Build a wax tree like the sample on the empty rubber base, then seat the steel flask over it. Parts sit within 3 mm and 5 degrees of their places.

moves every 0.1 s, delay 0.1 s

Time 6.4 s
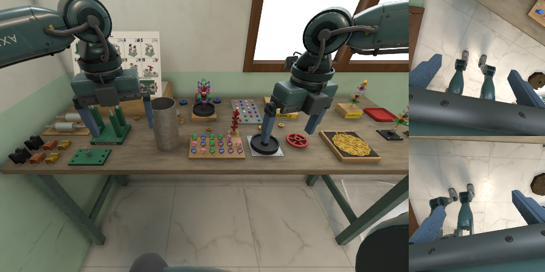C540 R548569332499600500596501526110e608503288 L453564334500600501597500526110e400521280 E485540

hold
R500497500 L500497500
R500491500e500491500 L500491500e500491500
R500485500e500484500 L500485500e500484500
R500484500e500483501 L500484500e500483500
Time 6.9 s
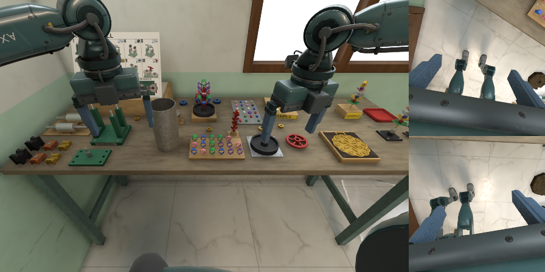C540 R547568332499600500596501526110e608504288 L453564333500600501597500526110e400522280 E485540

R500491500e500490501 L500491500e500490500
L500497500
hold
hold
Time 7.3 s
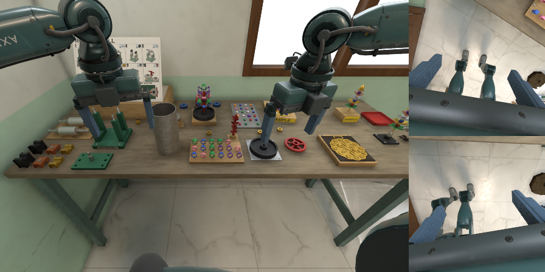C540 R547569332499600500596501526110e608504288 L453564334500600501597500526110e400521280 E485540

hold
hold
B502497498
B505493496
B509488493
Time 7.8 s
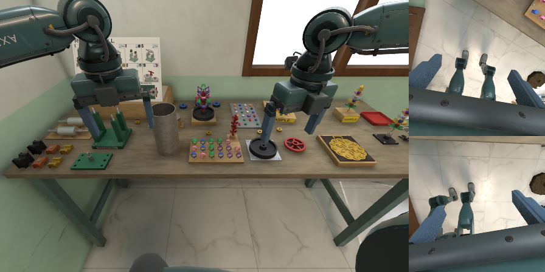C540 R548568332499600500596501526110e608504288 L453564334500600501597500526110e400521280 E485540

B512484491
B515480488
B518476485
B521472483
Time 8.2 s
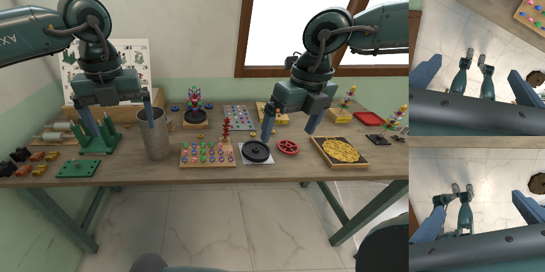C540 R548568332499600500596501526110e607504288 L453564334500600501597500526110e399521279 E485540

B523469481
B525466480
B527464478
B528462477
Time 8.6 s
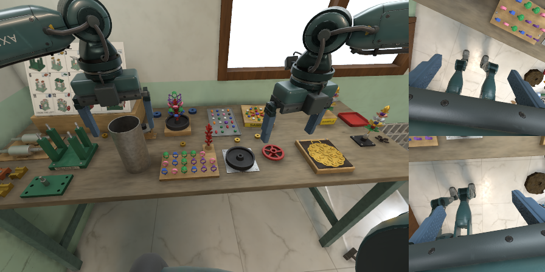C540 R548568332499600500596501526110e607504287 L453564334500600501597500526110e399521278 E485540

B528461476
B529460477
B529460477
B529461477
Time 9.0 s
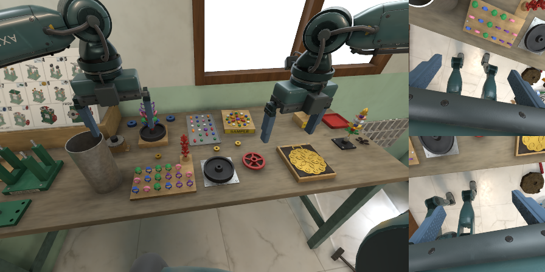C540 R547568332499600500596501526110e606504287 L453564334500600501597500526110e398521278 E485540

B528462477
B526464478
B524466479
B523468481
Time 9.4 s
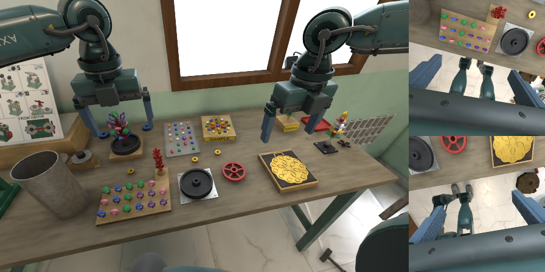C540 R547569332499600500596501526110e608504288 L453564333500600501597500526110e400521280 E485540

B521471483
B518476485
B515480487
B512484490
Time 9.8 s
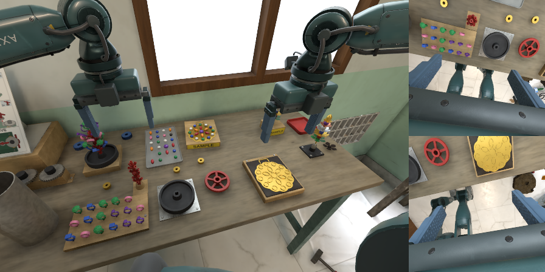C540 R547569332499600500596501526110e607503287 L453564333500600501597500526110e399521279 E485540

B509488493
B506493496
hold
hold
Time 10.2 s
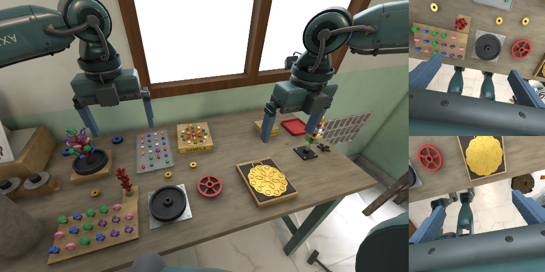C540 R547569332499600500596501526110e608503288 L453564333500600501597500526110e400521280 E485540

hold
hold
hold
E503500
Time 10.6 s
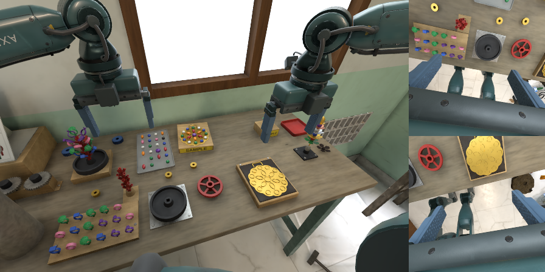C540 R547569332499600500596501526110e608504288 L453564334500600501597500526110e400521280 E485540

E522501
E552503
E584504
E602505
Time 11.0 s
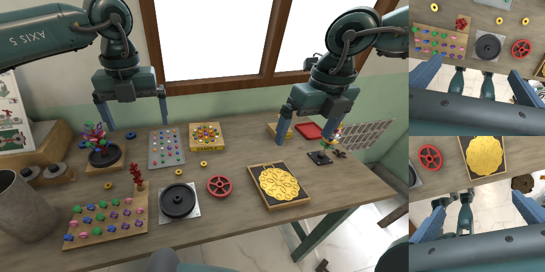C540 R555568328499600500598501519110e612503280 L461564337500600501598500519110e404521288 E489540

E600505
E576504
hold
hold
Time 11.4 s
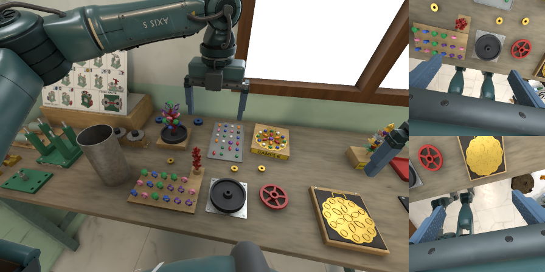C541 R591568296499600500597501477110e623503228 L509564343500600501597500476110e437520322 E513541

hold
hold
hold
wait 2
L496507504500500500460
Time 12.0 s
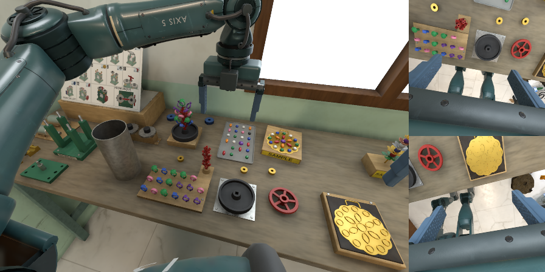C541 R594568293499600500596501473110e623503223 L514564343500600501596500472110e441520324 E516541

L491515509500500500460
L486524515500499500460
L483529519500499500460
L480535520499499500460
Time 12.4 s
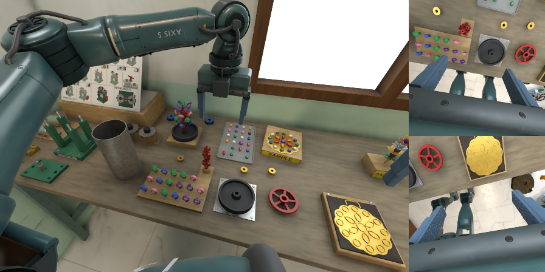C541 R594568293499600500596501473110e623503223 L511569346500600501596500472091e439523325 E516541

L480538521500499500460
L484536516500499500460
L491531510500500500466
L496523504
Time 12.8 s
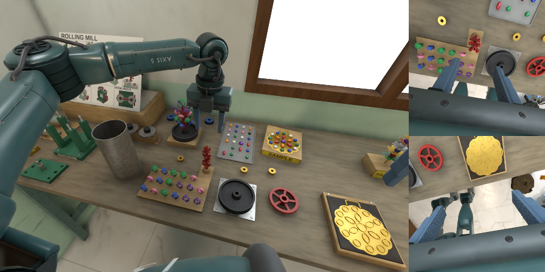C541 R594568293499600500596501473110e623503223 L502586355500600500597500474051e433531326 E516541

L499516501
L500508500
hold
hold
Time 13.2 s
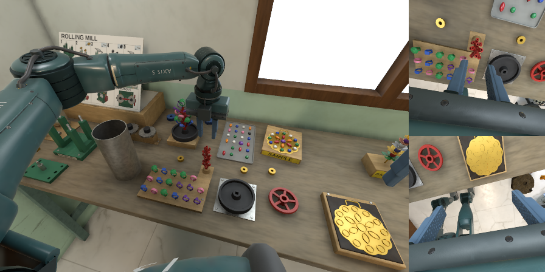C541 R594568293499600500596501473110e623503223 L502592355500600500596500474030e432535326 E516541

L500507500
L500515501
L500520501
L500521501501500500500
L500521500
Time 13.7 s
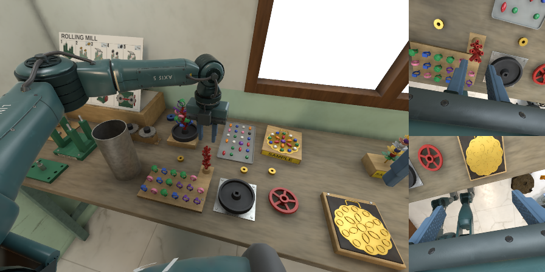C541 R594568293499600500596501473110e623503223 L502597356500600500596500474030e433537326 E516541

L500520500
L500516499
L500510500
hold
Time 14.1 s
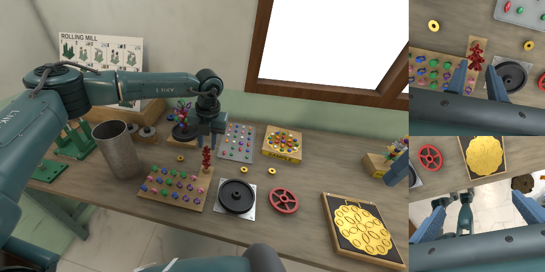C541 R594568293499600500596501473110e623503223 L502605356500600501596500474030e433541326 E516541

L500501500
L500500500500500500497
hold
L500500500500499500497
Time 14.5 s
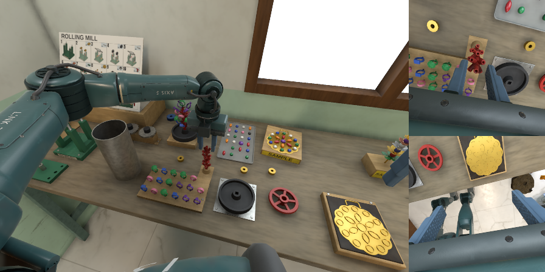C541 R594568293499600500596501473110e623503223 L502606356500600501596500474030e433542326 E516541

hold
L500500500500500500497
hold
L500500500500500500497
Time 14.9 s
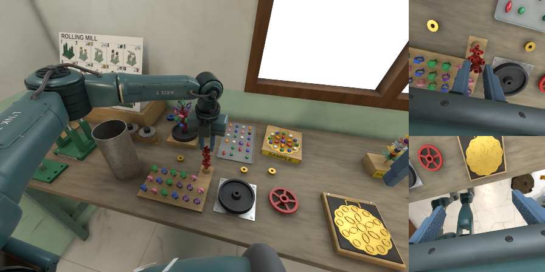C541 R594568293499600500596501473110e623503223 L502606356500600501597500474022e433542326 E516541

hold
L500500500500500500497
hold
L500500500500500500497
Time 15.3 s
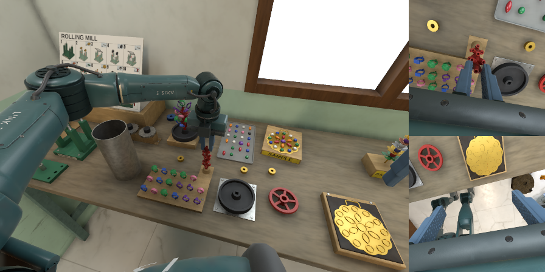C541 R594568293499600500596501473110e623503223 L502606356500600501597500474016e433542326 E516541

hold
L500500500500500500497
hold
L500500500500500500497
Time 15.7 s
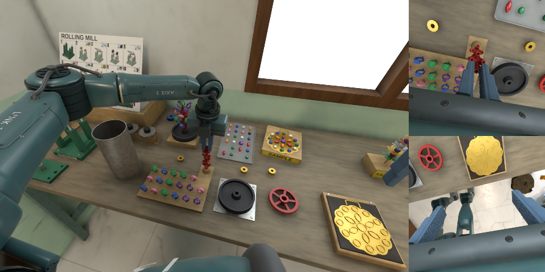C541 R594568293499600500596501473110e623503223 L502606356500600501597500474010e433542326 E516541

hold
hold
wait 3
L500492500
L500483500e500489500
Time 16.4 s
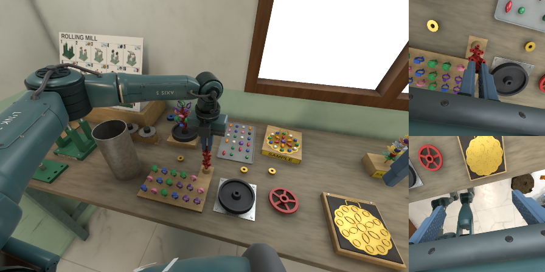C541 R594568293499600500596501473110e623503223 L502606356500600501597501474008e433542326 E516541

L501477499e501484500
L504476495e502487500
L513479485e508491501
L523482475
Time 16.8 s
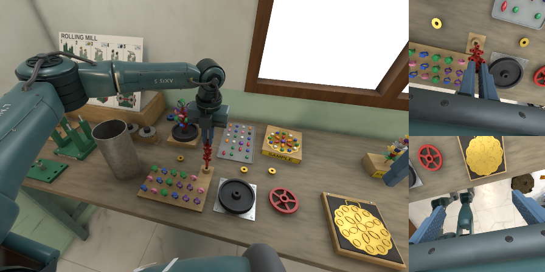C541 R594568293499600500596501473110e623503223 L503596354500600501597500474008e433537326 E516541

L530488466
L533491462
L534495462
L532499464500500499500
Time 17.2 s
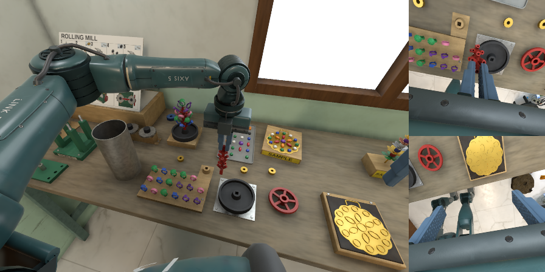C541 R594568293499600500596501473110e623503223 L514592342500600501597500474008e440534327 E516541

L526505470
L518511479
L509514489
L503513496
